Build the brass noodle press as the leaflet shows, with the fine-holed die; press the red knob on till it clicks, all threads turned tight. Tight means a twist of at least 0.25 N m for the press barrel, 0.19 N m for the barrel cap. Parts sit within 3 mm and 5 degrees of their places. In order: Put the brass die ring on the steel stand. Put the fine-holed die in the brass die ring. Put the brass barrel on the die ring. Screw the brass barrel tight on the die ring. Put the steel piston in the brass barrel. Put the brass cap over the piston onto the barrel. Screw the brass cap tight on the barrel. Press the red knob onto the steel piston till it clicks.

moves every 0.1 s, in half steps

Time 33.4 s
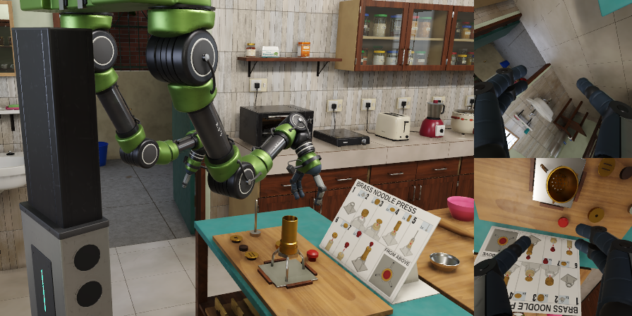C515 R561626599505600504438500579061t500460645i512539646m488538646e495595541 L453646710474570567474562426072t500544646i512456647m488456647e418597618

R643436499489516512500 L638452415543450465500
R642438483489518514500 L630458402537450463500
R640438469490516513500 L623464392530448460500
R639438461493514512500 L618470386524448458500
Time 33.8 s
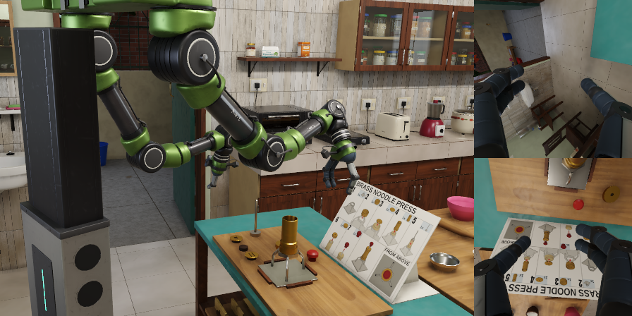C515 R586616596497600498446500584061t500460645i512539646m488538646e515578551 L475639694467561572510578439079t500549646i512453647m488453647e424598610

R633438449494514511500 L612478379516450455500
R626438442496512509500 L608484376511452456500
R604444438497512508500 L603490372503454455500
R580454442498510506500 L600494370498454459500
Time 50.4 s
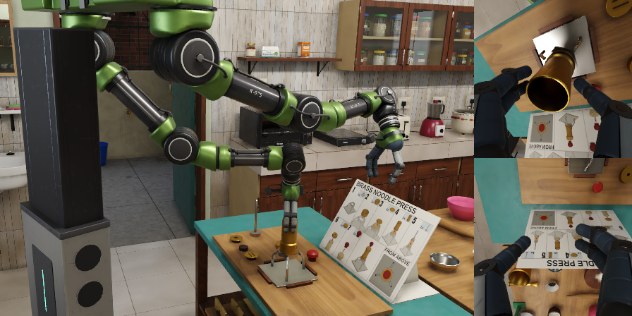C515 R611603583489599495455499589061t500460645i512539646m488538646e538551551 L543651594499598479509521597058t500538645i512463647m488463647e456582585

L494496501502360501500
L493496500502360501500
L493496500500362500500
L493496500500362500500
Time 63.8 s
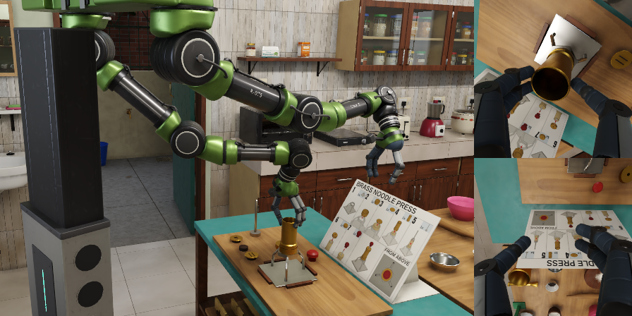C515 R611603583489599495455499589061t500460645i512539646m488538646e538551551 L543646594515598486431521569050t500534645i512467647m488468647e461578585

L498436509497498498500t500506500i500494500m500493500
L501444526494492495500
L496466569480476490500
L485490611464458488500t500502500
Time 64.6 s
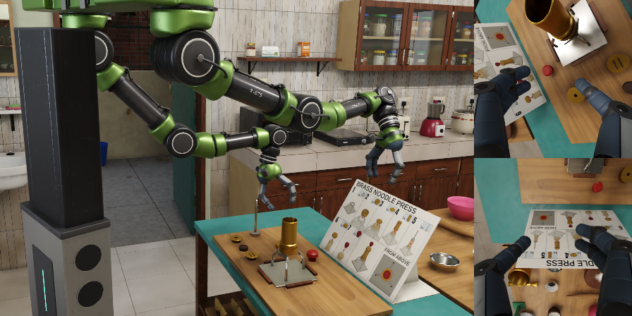C515 R611603583489599495455499589061t500460645i512539646m488538646e538551551 L538641624543582463415551515061t500540645i512461647m488461647e451583605

L469516612439418457500
L475508601440416453500
L476496592441414451500
L476488586441414451500
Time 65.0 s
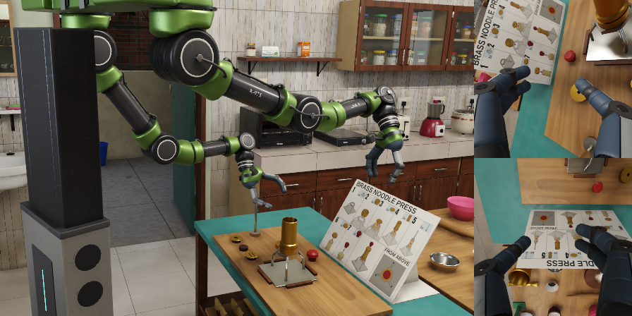C515 R611603583489599495455499589061t500460645i512539646m488538646e538551551 L536642640576557467434566463062t500540645i512461647m488461647e435592614

L469478582441412451500
L461474576440414453500
L450472570439414455500
L441472563437416458500
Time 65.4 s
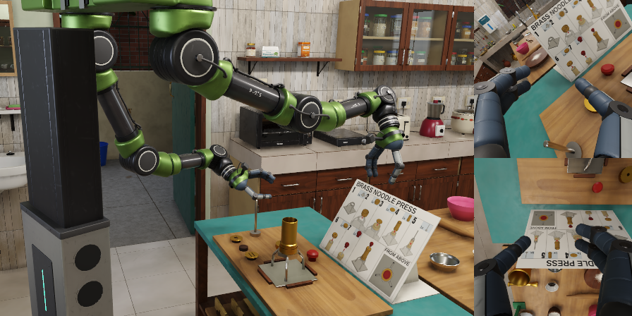C515 R611603583489599495455499589061t500460645i512539646m488538646e538551551 L529637656597523503491552415062t500540645i512461647m488461647e419600609

L429476555433418460500
L422480544433422463500
L423488530439432467500
L432494517450446473500
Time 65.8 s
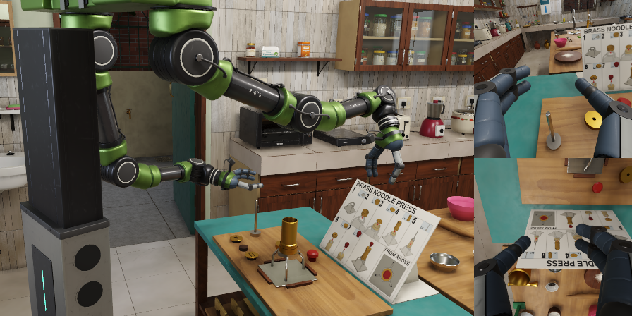C515 R611603583489599495455499589061t500460645i512539646m488538646e538550551 L517634665591512540538514409062t500540645i512461647m488461647e404606596

L452498507464464481500
L472500501478478489500
L486498499
hold
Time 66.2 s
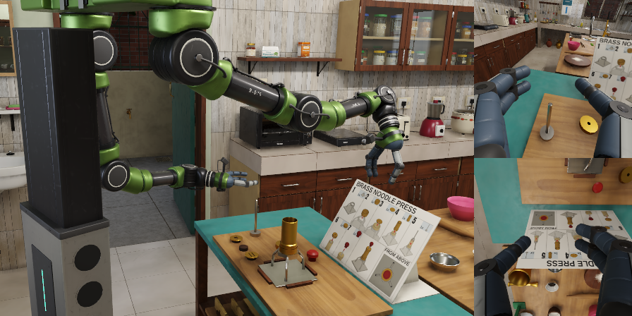C515 R611603583489599495455499589061t500460645i512539646m488538646e538550551 L512634665586512550550500414062t500540645i512461647m488461647e399608590

hold
hold
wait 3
L501498496
hold
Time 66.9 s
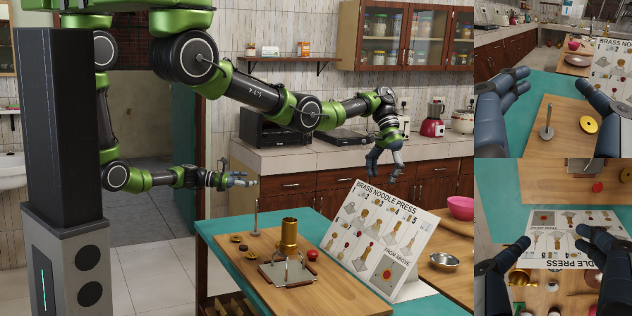C515 R611603583489599495455499589061t500460645i512539646m488538646e538550551 L512634665586512550550500414062t500540645i512461647m488461647e398608590

hold
hold
hold
R497502498 L498502499
R497512498e503506502 L497514500e504514505
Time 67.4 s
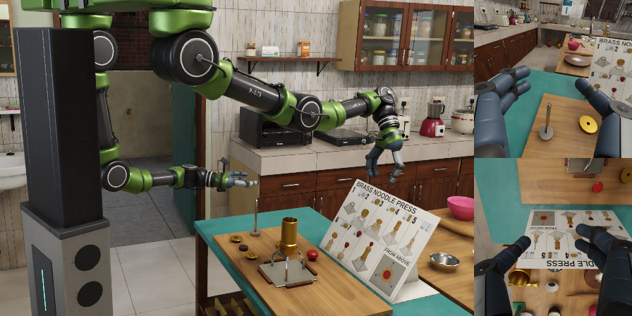C515 R611603583489599495455499589061t500460645i512539646m488538646e538550551 L512634665586512550550500414062t500540645i512461647m488461647e398608590

R497530498e503526502 L497530500e505532504
R497548498e502542501 L497548500e505548504
R496560499e502546501 L498562499e504552505
R496560499e502546501 L498562499e505552506
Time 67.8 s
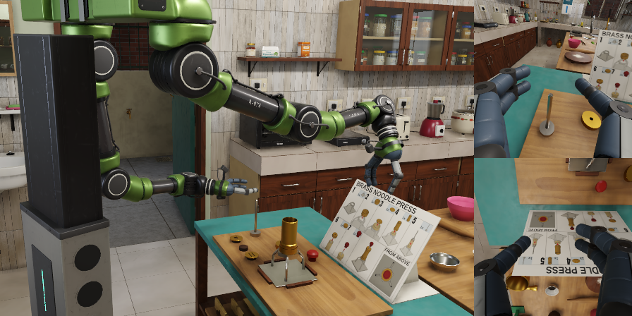C515 R611612583489599495455499589061t500460645i512539646m488538646e538557551 L512643665586512550550500414062t500540645i512461647m488461647e399614590

R496554499e503544502 L498556499e505552504
R495550496e503546502 L498550499e503552502
R495548496e503544502 L498548499e503552502
R495550496e503544502 L498550499e503552502
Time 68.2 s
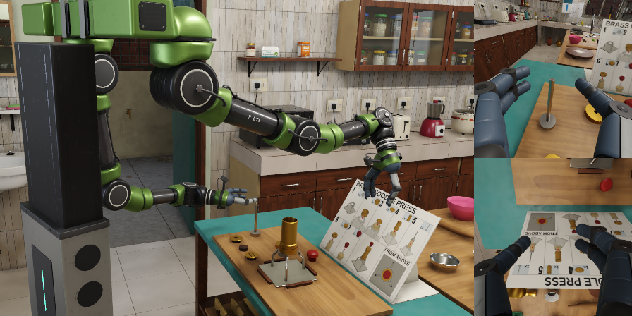C515 R611622583489599495455499589061t500460645i512539646m488538646e538566551 L512653665586512550550500414062t500540645i512461647m488461647e399623590

R497548498e503544502 L498548499e503552502
R497540498e503544502 L498540499e502552501
R497524498e503530502 L498524499e502538501
R497508498
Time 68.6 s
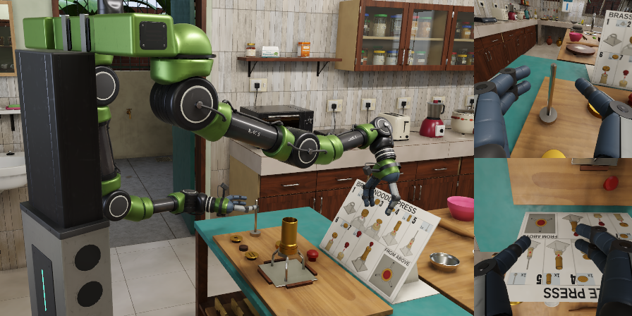C515 R611628583489599495455499589061t500460645i512539646m488538646e538575551 L512659665586512550550500414062t500540645i512461647m488461647e399632590

hold
hold
hold
hold
hold
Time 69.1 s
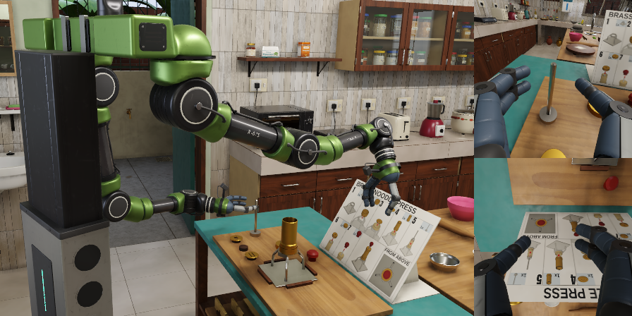C515 R611628583489599495455499589061t500460645i512539646m488538646e538575551 L512659665586512550550500414062t500540645i512461647m488461647e398633590

L502500501t500495500i500505499m500505500
L503500502
L506502505t500495500i500505500m500505500
L508502506t500495500i500505500m500505500
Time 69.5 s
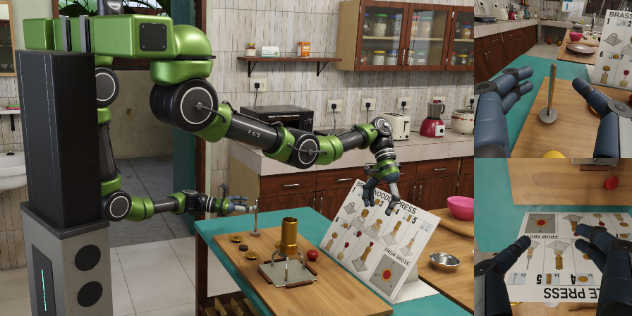C515 R611628583489599495455499589061t500460645i512539646m488538646e538575551 L513659665586512550550500414053t500535645i512466646m488465647e399632590

L508502506t500495500i500505500m500505500
L509502504t500496500i500505500m500505500
L509502504t500496500i500505500m500505500
L509502504t500496500i500504500m500505500
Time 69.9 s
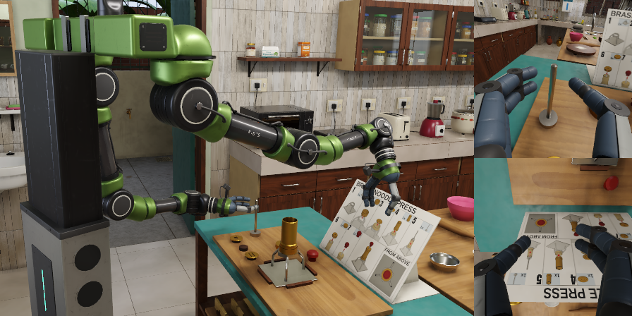C515 R611628583489599495455499589061t500460645i512539646m488538646e538575551 L515660667586512550550500414042t500530645i512471646m488471647e401632592

L509502504t500496500i500504500m500505500
L509502504t500496500i500504500m500505500
L509502504500498500500t500496500i500504500m500505500
L508502506t500496500i500504500m500505500
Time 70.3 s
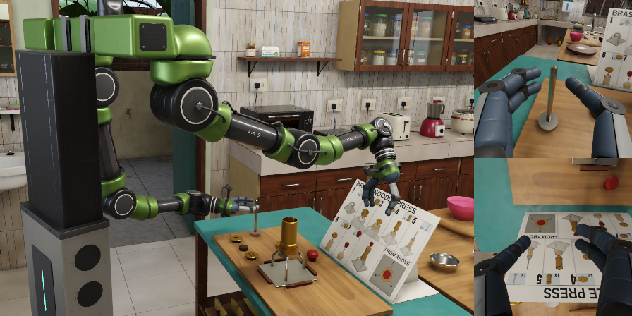C515 R611628583489599495455499589061t500460645i512539646m488538646e538575551 L517661668586512550551500414032t500525645i512476646m488477647e402632594

L508502506t500496500i500504500m500505500
L508502506t500496500i500504500m500505500
Lt500496500i500504500m500505500
L503500502t500496500i500504500m500505500
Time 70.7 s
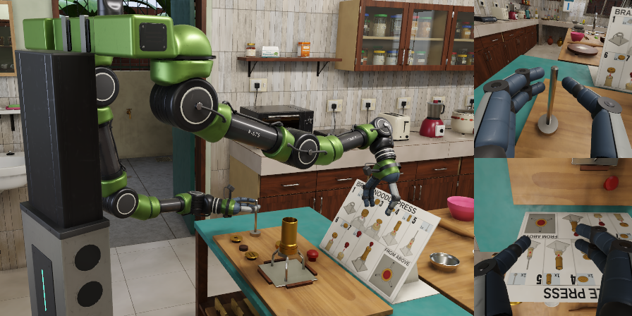C515 R611628583489599495455499589061t500460645i512539646m488538646e538575551 L518661669585512551551500414023t500521645i512480646m488482647e404631595

L502498501503500500500t500496500i500504500m500505500
Lt500496500i500504500m500505500
Lt500496500i500504500m500505500
Lt500496500i500504500m500505500
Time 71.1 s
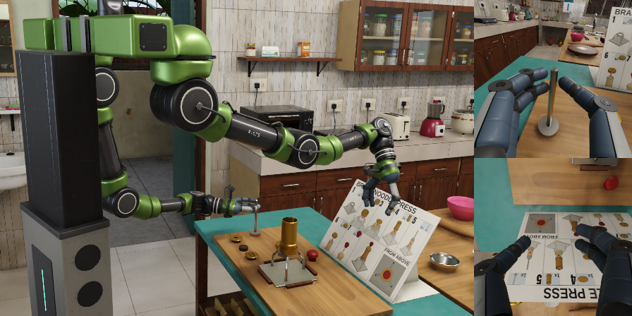C515 R611628583489599495455499589061t500460645i512539646m488538646e538575551 L519661669585512551551501414013t500516645i512485646m488488647e404631595

Lt500496501i500504501m500505500
L498500499498500499500t500496500i500504500m500500499
Lt500501500i500505500m500500499
Li500506499
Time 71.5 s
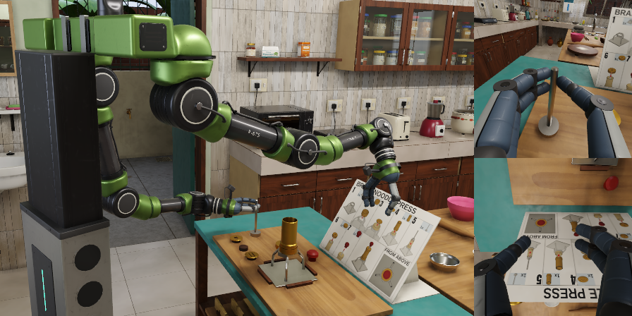C515 R611628583489599495455499589061t500460645i512539646m488538646e538575551 L519661669585511551551500414008t500514646i512489647m488489647e404631595

Lt500494498i500503499m500506499
Lt500487495i500505497m500509497
Lt500484494i500507496m500511496
Lt500486494i500509496
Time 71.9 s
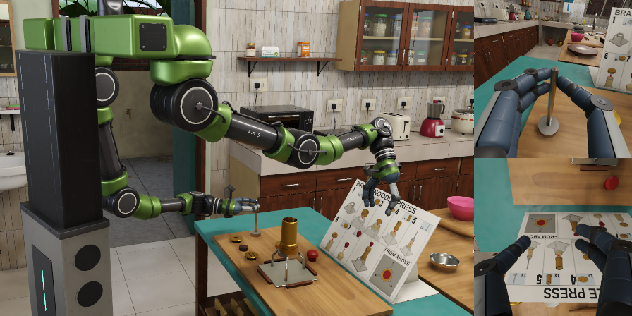C515 R611628583489599495455499589061t500460645i512539646m488538646e538575551 L519661669585511551551500414005t500512645i512490646m488490647e404631595

L497492498m500512495
L497480498t500488495
L500456493500502500500
L503424482500506500500
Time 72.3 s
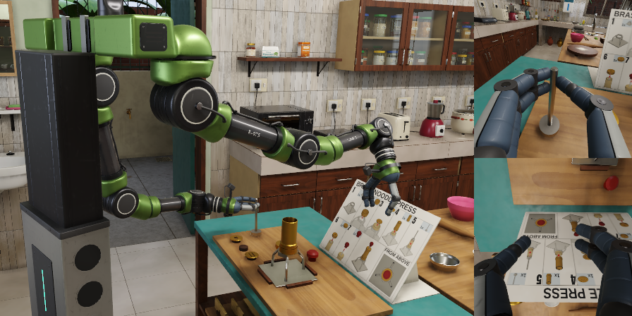C515 R611628583489599495455499589061t500460645i512539646m488538646e538575551 L519660669585512551551500414004t500512645i512490646m488490647e404632595

L509404462500510500500
L515392439500512500500
L524394418501514498500
L528396406501514498500
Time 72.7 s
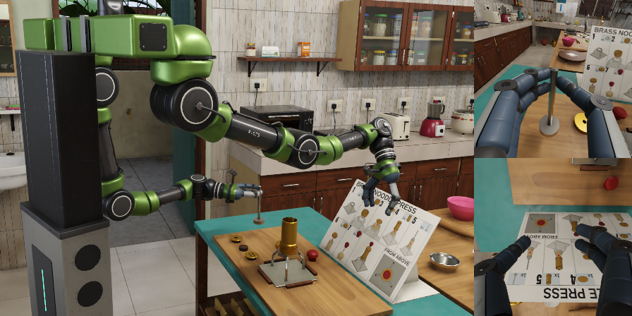C515 R611628583489599495455499589061t500460645i512539646m488538646e538575551 L521642660588512545545500411004t500512645i512490646m488490647e401632591

L529404397501514498500
L530408393501514498500
L531414391500514500500
L532418387500516500500
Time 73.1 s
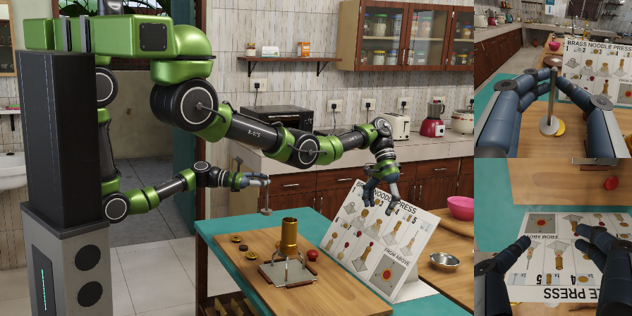C515 R611628583489599495455499589061t500460645i512539646m488538646e538575551 L527627642592512538538500408004t500512645i512490646m488490647e399633587

L533422385500516500500
L534426383500516497500
L534430381500516497500
L535436379501516498500
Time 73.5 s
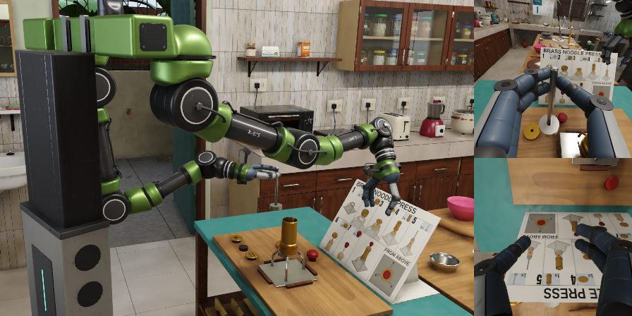C515 R611628583489599495455499589061t500460645i512539646m488538646e538575551 L534614622595512530530500405004t500512645i512490646m488490647e400633586

L535444376500518500500
L537452373500518500500
L532468387500518500500
L524488411500516500500
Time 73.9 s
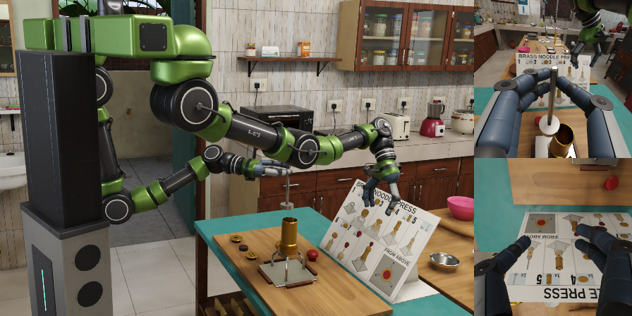C515 R611628583489599495455499589061t500460645i512539646m488538646e538575551 L540606601597512520520500402004t500512645i512490646m488490647e405632586

L515506444498512499500
L506512472500508497500
L500512487
Lt500489495m500513494
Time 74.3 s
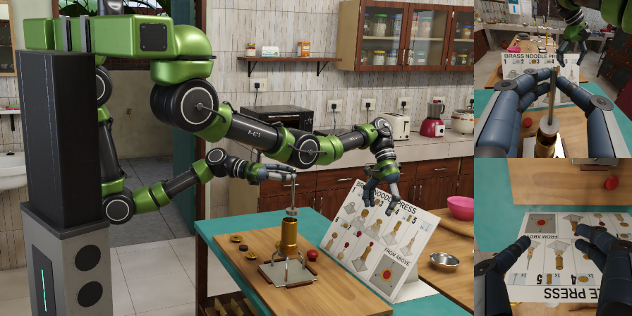C515 R611628583489599495455499589061t500460645i512539646m488538646e538575551 L543607593598512515515500401004t500512645i512490646m488490647e406632585

L496502499502502501500
L497498500
L497496500500500500500
hold
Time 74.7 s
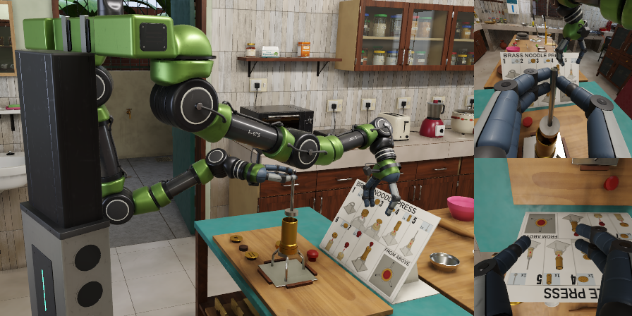C515 R611628583489599495455499589061t500460645i512539646m488538646e538575551 L543608593598512514514501401005t500512645i512490646m488491647e406632585

L497498500
hold
hold
hold
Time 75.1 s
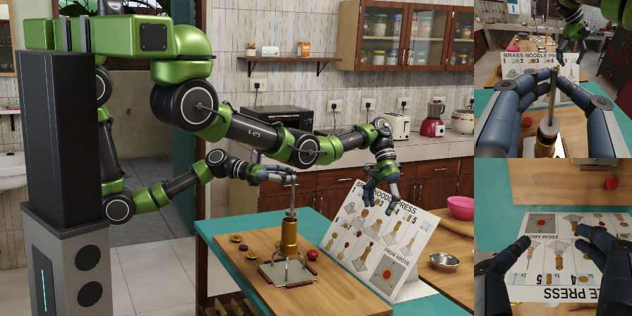C515 R611628583489599495455499589061t500460645i512539646m488538646e538575551 L543608593598512514514500401005t500512645i512490646m488491647e406632585

hold
L494498501
hold
hold
hold
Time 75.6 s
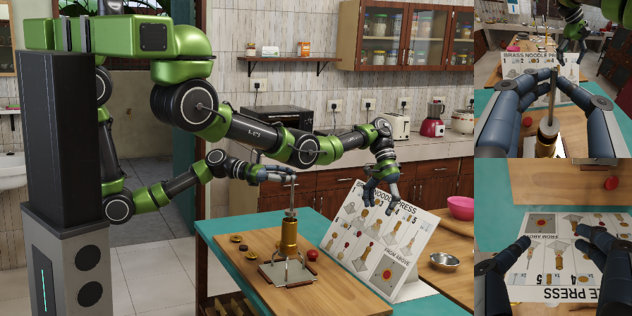C515 R611628583489599495455499589061t500460645i512539646m488538646e538575551 L542608593598512514514500401005t500512645i512490646m488491647e406632585

hold
L497500500
L496506502
L493510502
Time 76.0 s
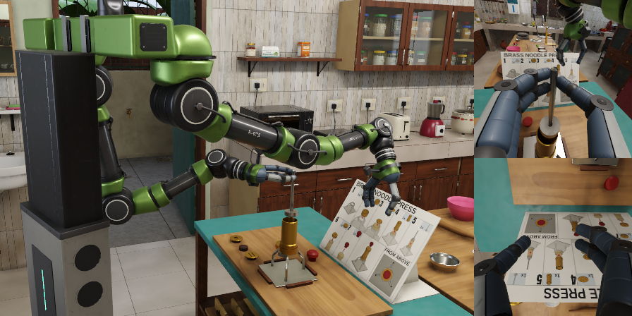C515 R611628583489599495455499589061t500460645i512539646m488538646e538575551 L542609593598512514514500401005t500512645i512490646m488491647e405632585

L492510504
L492510504
L493512502
L494512501
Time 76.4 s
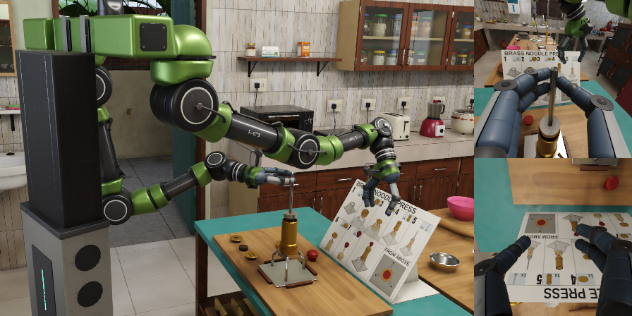C515 R611628583489599495455499589061t500460645i512539646m488538646e538575551 L542611594598512514514500401005t500512645i512490646m488491647e404632585

L496512499
L497512500
L497514500
L497512500
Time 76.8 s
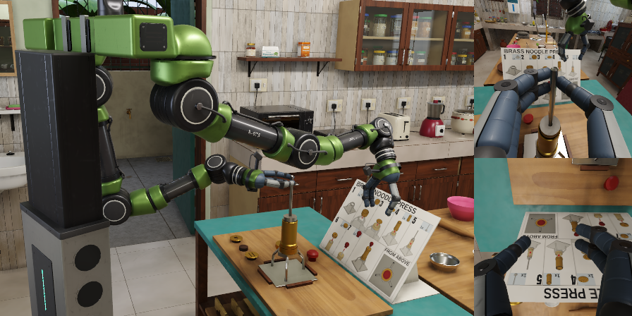C515 R611628583489599495455499589061t500460645i512539646m488538646e538575551 L542613594598512514514500401005t500512645i512490646m488491647e403632585

L496510499
L496506499
hold
hold
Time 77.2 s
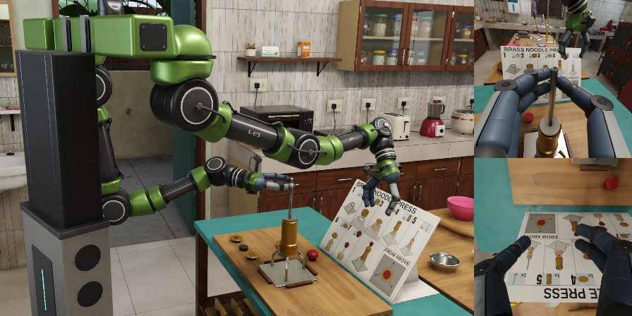C515 R611628583489599495455499589061t500460645i512539646m488538646e538575551 L541615594598512514515500401005t500512645i512490646m488491647e403632585

hold
L497514500
L497532500
L497550500
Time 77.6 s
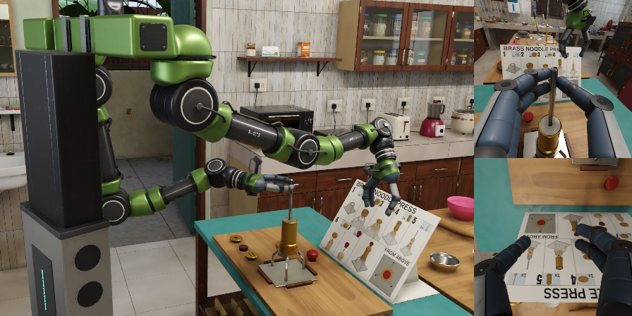C515 R611628583489599495455499589061t500460645i512539646m488538646e538575551 L541618594598512514514500401005t500512645i512490646m488491647e402632585

L497558500t500489496m500514493
L496562499
L496562499
L497560498
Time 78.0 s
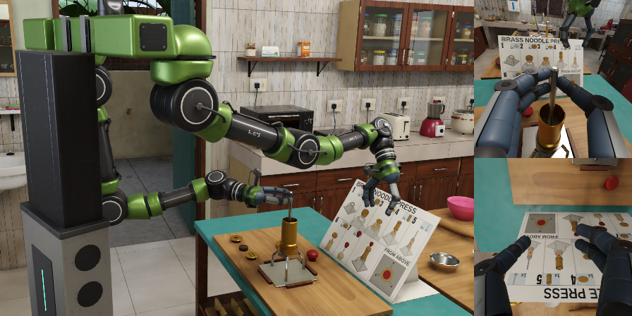C515 R611628583489599495455499589061t500460645i512539646m488538646e538575551 L541628594598512514514500401005t500512645i512490646m488491646e400633584

L498554499
L498544499
L497532500
L497518500
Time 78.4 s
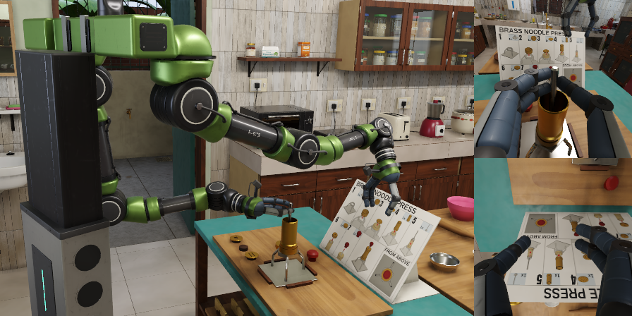C515 R611628583489599495455499589061t500460645i512539646m488538646e538575551 L542636594598512514514500401005t500513646i512490646m488491646e400633584

hold
hold
hold
L496500499t500491497i500507497m500509496
